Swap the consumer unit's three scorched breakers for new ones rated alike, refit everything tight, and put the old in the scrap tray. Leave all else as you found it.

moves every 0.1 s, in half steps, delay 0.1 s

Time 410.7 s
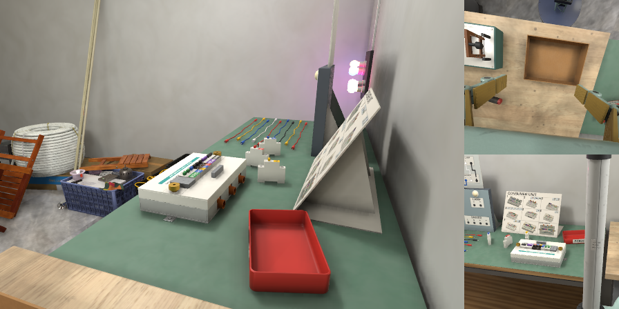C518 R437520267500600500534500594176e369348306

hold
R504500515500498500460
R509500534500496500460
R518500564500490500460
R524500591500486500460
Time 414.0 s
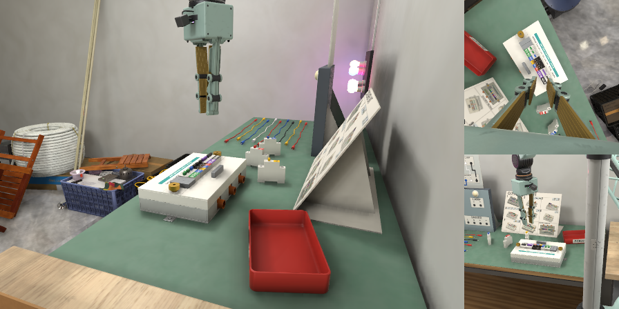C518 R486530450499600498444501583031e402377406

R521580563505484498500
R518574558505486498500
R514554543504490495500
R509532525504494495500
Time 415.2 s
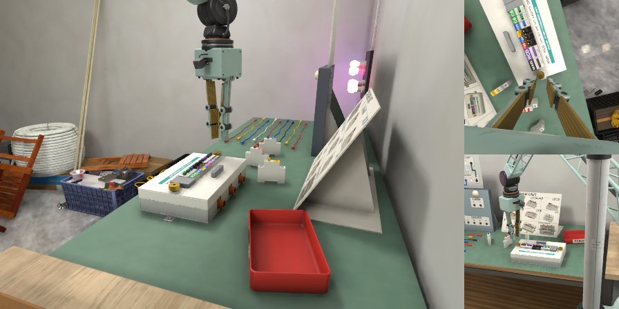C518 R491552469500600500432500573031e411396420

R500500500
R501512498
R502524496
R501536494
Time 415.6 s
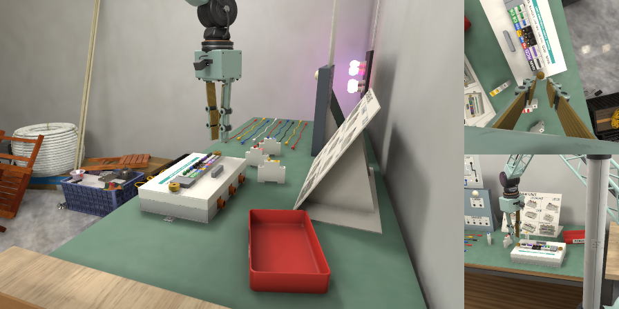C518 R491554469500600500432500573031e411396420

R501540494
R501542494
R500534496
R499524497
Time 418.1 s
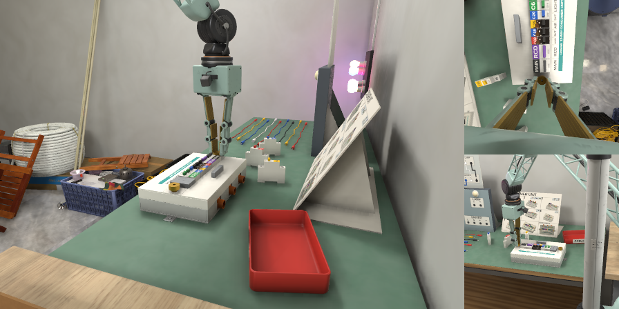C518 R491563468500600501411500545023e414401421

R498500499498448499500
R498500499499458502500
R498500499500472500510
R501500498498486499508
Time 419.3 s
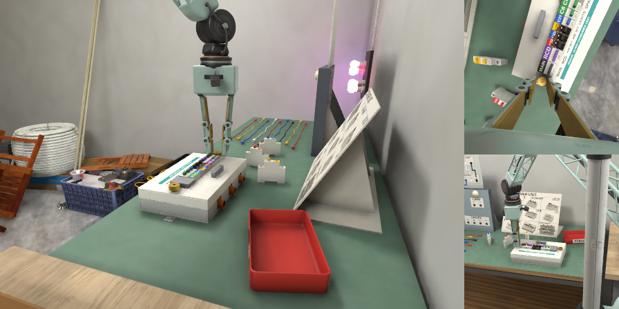C518 R490563467500600500402500517031e414401421

R495500487500516500500
R492500492500506500500
R492500503
R499498522
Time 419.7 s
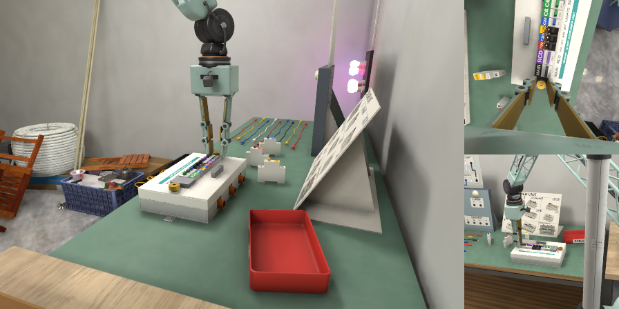C518 R489563465500600500406500533031e414399420

R509500534
R518500525
R521502502
R508502477
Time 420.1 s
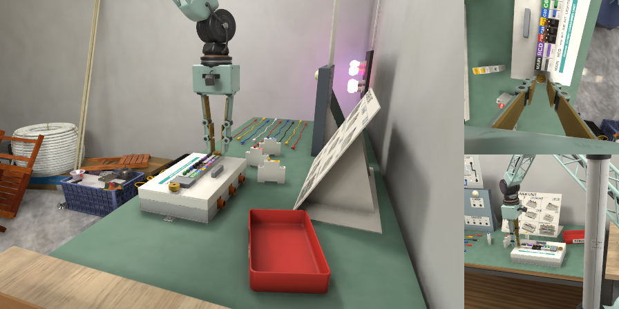C518 R491563469500600499406500533031e414402422

R494502465
R485500474
R481500498
R490500522
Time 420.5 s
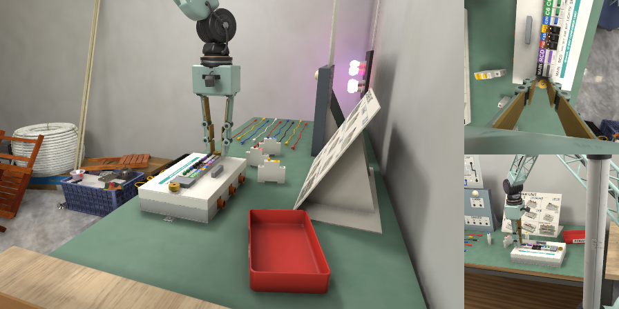C518 R490563465500600500406500533031e414400420

R507498534
R518500523
R520500500
R508500475
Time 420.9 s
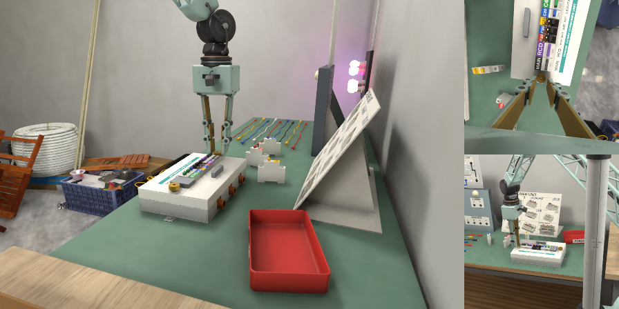C518 R491563469500600500406500533031e414402422

R493500466
R484500476
R482500497
R490500522
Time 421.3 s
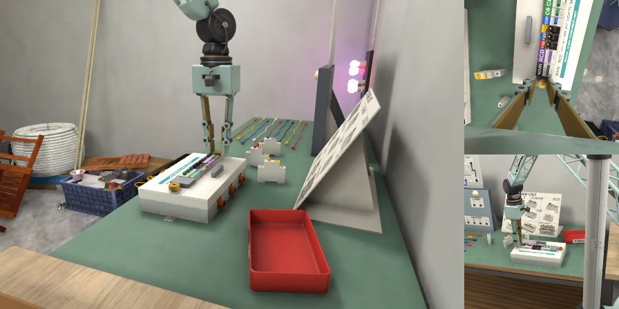C518 R490563465500600500406500533031e414400420

R507500534
R518502523
R521500502
R508500477
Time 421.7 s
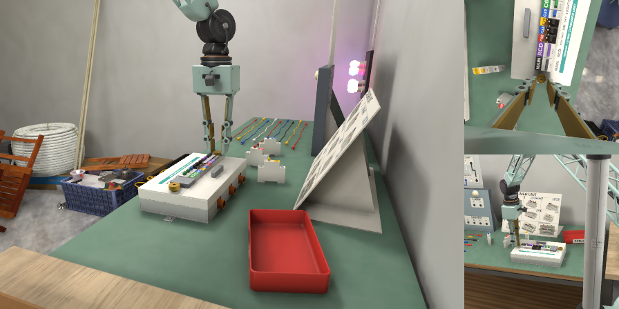C518 R491563469500600499406500533031e414402422

R494500465
R485500474
R481500498
R490500522
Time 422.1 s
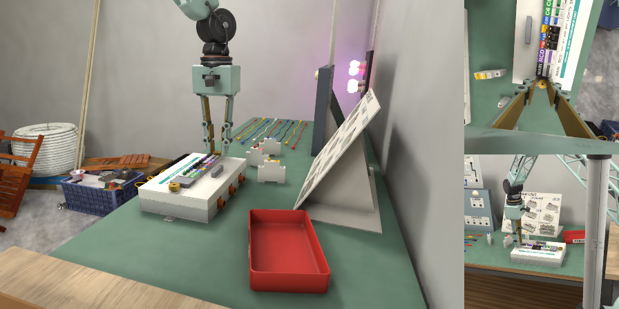C518 R490563465500600500406500533031e414400420

R507498534
R518500523
R521500502
R508500477
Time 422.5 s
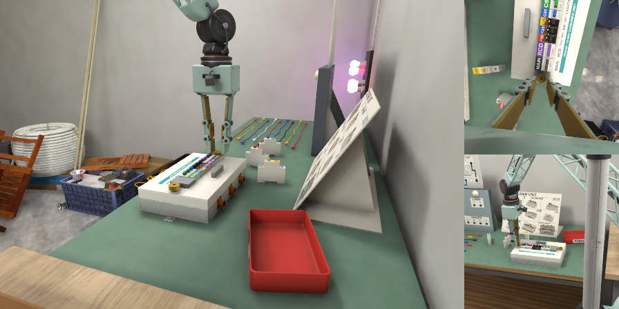C518 R491563469500600499406500533031e414402422

R494502465
R483500473
R482500497
R490500522
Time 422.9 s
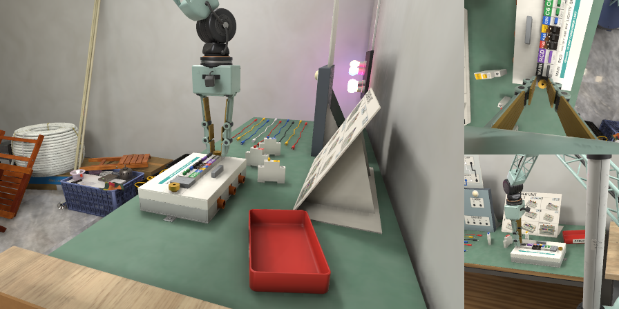C518 R490563465500600500406500533031e414400420

R509500534
R518500525
R520500500
R508500475
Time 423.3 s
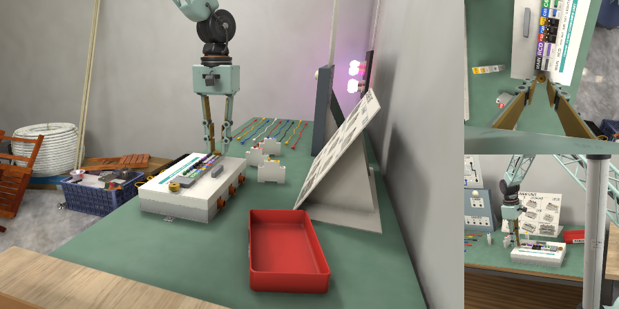C518 R491563470500600499406500533031e414402422

R494502465
R490500474
R491500490
R494500499
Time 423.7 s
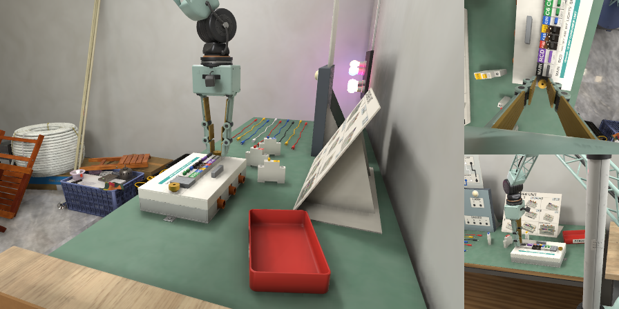C518 R490563465500600500406500533032e414400419

hold
hold
hold
hold
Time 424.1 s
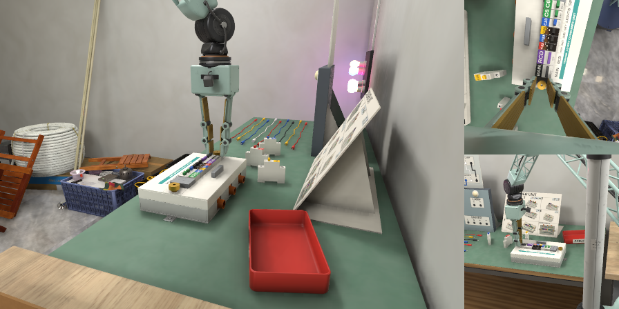C518 R489563464500600500406500533031e414399419

hold
hold
R499500502
hold
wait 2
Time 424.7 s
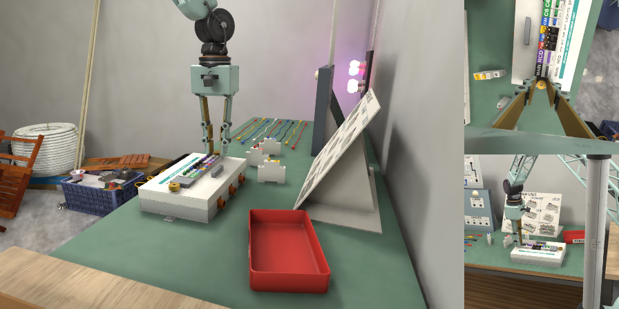C518 R489563465500600500406500533031e414399420

R493500501
R491500507
R499500522
R509500534
R518500523
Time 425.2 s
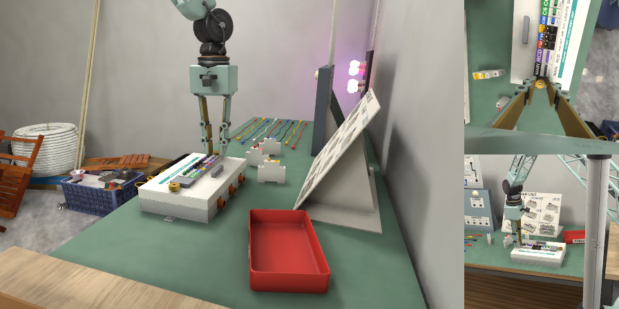C518 R489563466501600500406501533032e413400421

R519500502
R508500477
R491502466
R482500475
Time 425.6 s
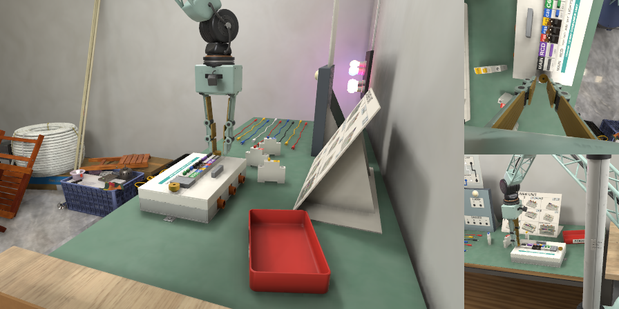C518 R491563468500600499406500533031e415402421

R481500498
R490500524
R507500534
R518500523
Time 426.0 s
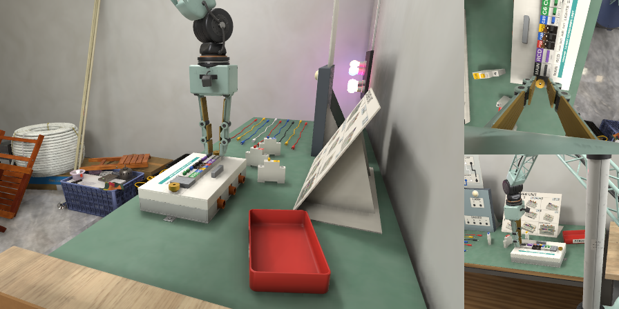C518 R489563466501600500406501533032e413399421

R519500502
R508502477
R493502466
R482500477
